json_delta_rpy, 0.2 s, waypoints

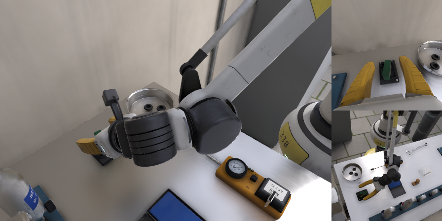R 738 65 64, 53 -59 -61, -71 -70 7, 74. Camera 591 448 492, -4 -73 -68, -100 4 2

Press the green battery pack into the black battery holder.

{"arm": {"position": {"x": -0.2, "y": -0.1, "z": 0.0}}}
